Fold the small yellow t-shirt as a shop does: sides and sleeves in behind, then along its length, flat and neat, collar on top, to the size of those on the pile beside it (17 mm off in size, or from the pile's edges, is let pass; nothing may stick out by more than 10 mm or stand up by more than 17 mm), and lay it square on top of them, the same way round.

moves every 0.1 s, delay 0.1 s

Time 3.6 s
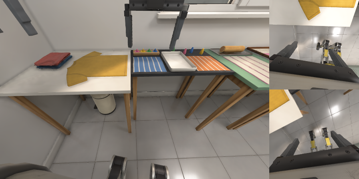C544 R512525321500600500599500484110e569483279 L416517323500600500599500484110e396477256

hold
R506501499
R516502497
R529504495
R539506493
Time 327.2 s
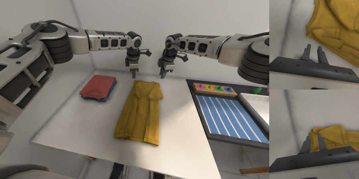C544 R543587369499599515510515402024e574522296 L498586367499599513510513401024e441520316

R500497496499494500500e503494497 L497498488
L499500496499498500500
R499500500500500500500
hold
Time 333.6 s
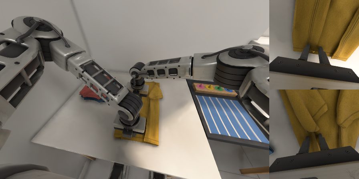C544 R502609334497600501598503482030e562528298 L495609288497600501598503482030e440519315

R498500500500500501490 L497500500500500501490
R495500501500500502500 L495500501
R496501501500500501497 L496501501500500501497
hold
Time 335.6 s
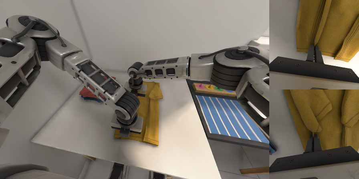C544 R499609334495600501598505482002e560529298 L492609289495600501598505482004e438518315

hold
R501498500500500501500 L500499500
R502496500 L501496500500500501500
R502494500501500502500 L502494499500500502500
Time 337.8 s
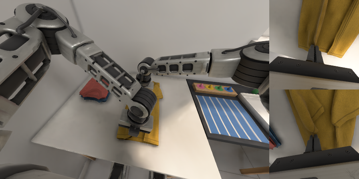C544 R505602334484599503597516482002e572526296 L498602288484599503597516482004e449513314

R505500499500500504500 L507500499501500504500
R505501499501500504500 L507502499501500504500
R505503499501500504500 L506503499501500504500
R505503500501500504500 L506503499501500503500
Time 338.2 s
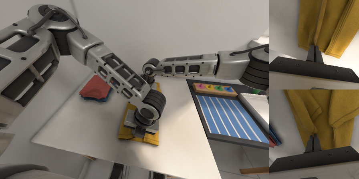C544 R507603333479598504596522482002e577527295 L501602287479598504596522482004e456514314

R504504500501500504500 L506504499500500503500
R504504500500500503500 L505505500500500503500
R503504499500500503500 L504505500501500503500
R502503500 L503504500501500502500
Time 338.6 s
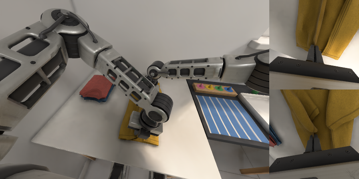C544 R509604333474596505595527483002e581529294 L503604287474596505595526483004e461516313

R501502500
L500501500500500501500
hold
hold
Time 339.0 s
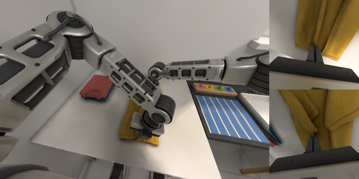C544 R509605333473596505595527483002e581529294 L503605287473596505594528483004e463516313

hold
R501501500500500501500 L501500499
R502502499 L503501499500500501500
R504502499501500502500 L504503499
R504503499501500502500 L505503499500500501500
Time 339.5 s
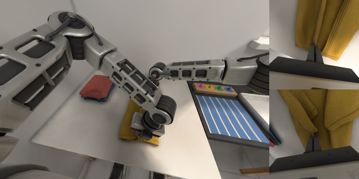C544 R509605333472596505594528483002e583530293 L504605287472596505594529483004e464517313

R504503499500500502500 L505503499500500502500
R504503499 L505503499
R504502500500500501500 L504502500501500501500
R503502500500500501500 L503502500501500501500
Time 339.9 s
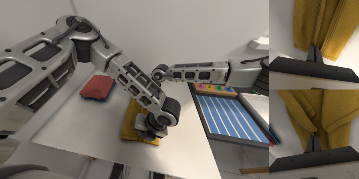C544 R511606333470595505594530483002e585531292 L506606287470595505594530483004e467518312

hold
hold
hold
hold
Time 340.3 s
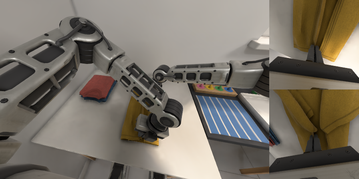C544 R512607333470595505594531483002e586531292 L507607287469595506593531483004e468519312

R500500500
R500500500500500500514 L500500500500500500512
R500499500500500498500 L500499500499500498500
R500498500500500497500 L500498500499500496500
R500498500500500496500 L500498500499500495500
R501499500499500496500 L500498499499500496500
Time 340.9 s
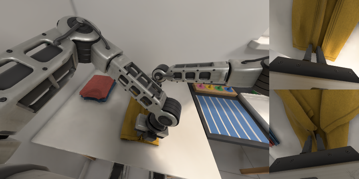C544 R512606333472596505594528483016e584530293 L507606287473596505595528483016e465518313

R500499500499500497500
hold
hold
R501500500 L501500500
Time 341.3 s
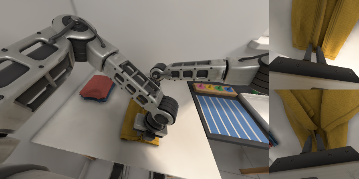C544 R512606332476597504595525483016e583529293 L507606286475597504595525483016e464518313

R502500500500500498500 L502500500500500498500
R504500499500500497500 L504500499500500497500
R505500499499500496500 L504500499499500496500
R505500499499500496500 L505500499499500495500
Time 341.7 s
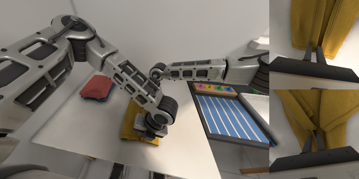C544 R513606332479598504596522483016e582528294 L508606286478598504596522483016e463518313

R505499499499500495500 L505499499499500495500
R505499499499500495500 L506499499499500495500
R505499499499500494500 L506499499499500494500
R505499499499500494500 L505499499499500494500e493497501
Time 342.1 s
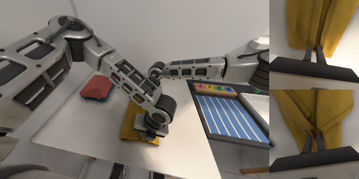C544 R515606332486599503597514482016e580526294 L510605286486599503597514482016e461518314

R505498499499500494500 L505498499499500494500
R505497499499500494500e492492502 L505497499499500494500
R504495499499500495500e492491502 L504495499499500495500
R503492500499500497500 L503493500499500496500
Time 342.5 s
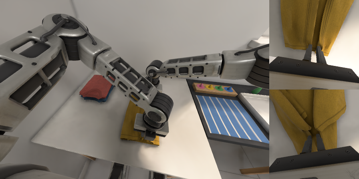C544 R517605331495600501598505482016e577523295 L512605285495600501598505482016e458517314

R503489500499500497500 L504489500499500497500
R503486500 L503486500500500497500
R503485499500500498500 L500485500500500498500
R505486500500501498500 L497484501
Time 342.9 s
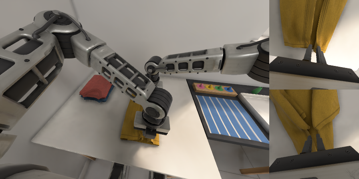C544 R519599331498600500598502482016e577520295 L514599285500600501598501482016e454515314

R507488502500503499500 L491483504
R510489503500505499500 L485482506
R512490505499505500500 L479482509
R514491506499505500500 L477482511
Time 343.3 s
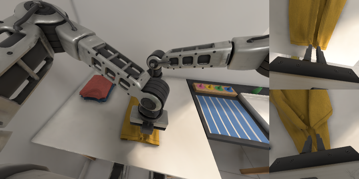C544 R522594332500600500597500477016e579517293 L509592287500600500598500482016e445510314

R515492508500506500500 L476485512
R516494508500506500500 L477489512
R515496507500505500500 L479493512e474494494
R514498506500505500500 L482496513500500500500
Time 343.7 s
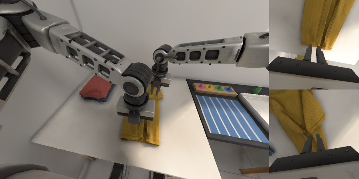C544 R528591336500600500595500469016e583517292 L499586292500600500598500482016e432508311

R513500506500505500500 L484498514
R513501506500504500500 L485498516
R513502506500504500500 L486498518
R512502505500504500500 L487499519
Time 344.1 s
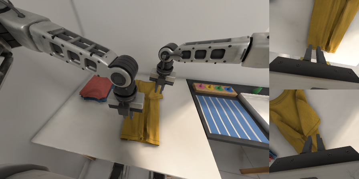C544 R534591338500600500593500463016e586517291 L492585299500600500598500482016e423508309

R510502505500504500500 L488500519
R510502505500504499500 L489500519
R510503505500504499500 L490499518
R509503504500503500500 L491499517
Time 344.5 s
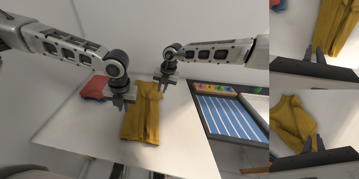C544 R539592340501600500591499458016e587518290 L487585307500600500598500482016e417510307

R508503504500503500500 L493500516
R507503503500502500500 L494500514
R504502502500501500500 L496500508
hold
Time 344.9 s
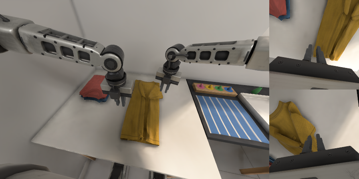C544 R542593342500600500589500454016e588519290 L484585313500600500598500482016e414511306

hold
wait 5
R500503500501500501514
R501506501501499502500
R502509501500499503500
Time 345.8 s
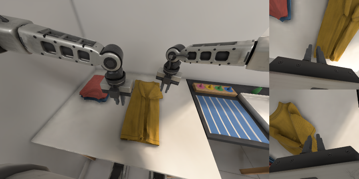C544 R542594342499600501589501454030e589520290 L484585313500600500598500482016e414511307

R501510501501498503500
R501511501501498503500
R501512501501498504500
R502512502501498504500
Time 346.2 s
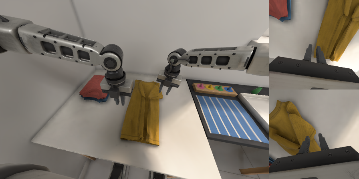C544 R542599342495600501590505457030e591523289 L484585313500600500598500482016e414511307

R502512502501497504500
R501512501501497504500
R501512501501498504500
R501512501501498503500
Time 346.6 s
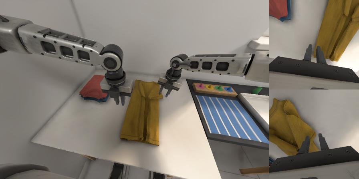C544 R543604343489599502591511460030e593527288 L484585313500600500598500482016e414511306

R502510501501498503500
R501509501501499503500e502503499
R501507501501499502500
R500504500500499501500
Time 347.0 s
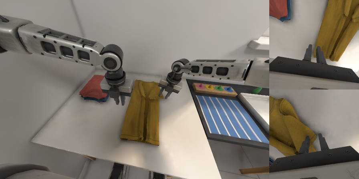C544 R544609343484599503591516462030e594529288 L484585313500600500598500482016e414511307

hold
hold
hold
R498500501501500503489
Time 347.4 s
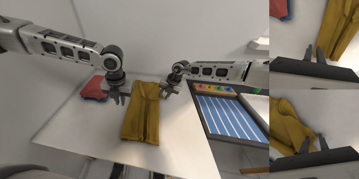C544 R544609343484599503591516463030e594530288 L484585313500600500598500482016e414511307

R496500502501500505500
R497500502500500504497
R499500501500500501490
hold
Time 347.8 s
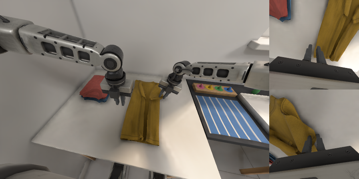C544 R542609344479598504591521463009e595531287 L484585313500600500598500482016e414511307

R500500500500500500510
hold
hold
hold
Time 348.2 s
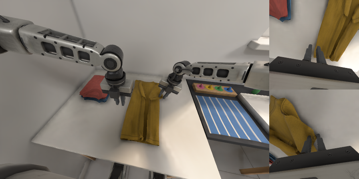C544 R542609344479598504591521463019e595531287 L484585313500600500598500482016e414511307

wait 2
R498500501501500503491
R497500501501500505491
hold
R499500500
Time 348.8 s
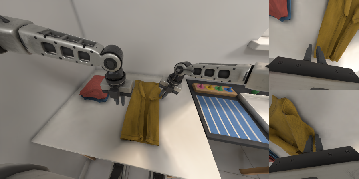C544 R542609344474597505590526463009e596532287 L484585313500600500598500482016e414511307

hold
hold
R500500500500500500503
hold
hold
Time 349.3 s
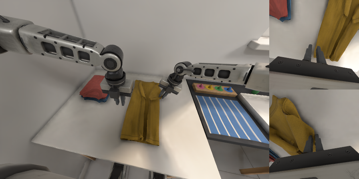C544 R542609344474597505590526463012e596532287 L484585313500600500598500482016e414511307

R500500500500500500497
hold
hold
R500500500500500500503
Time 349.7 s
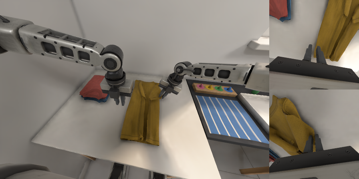C544 R542609344474597505590526463009e596532287 L484585313500600500598500482016e414511307

hold
R499500500500500500495
R498500501500500500494
R498500501
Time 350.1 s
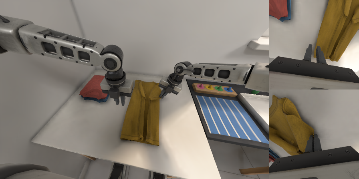C544 R541609345474597505589526463003e596532287 L484585313500600500598500482016e414511307

hold
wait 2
R499498500
R499495500500500499500
R498492501
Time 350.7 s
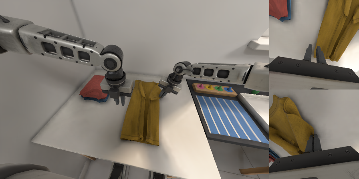C544 R541608345474597505590525463003e595532287 L484585313500600500598500482016e414511307

R498491501500500498500
R498490501500500498500
R498490501499500497500
R497490501
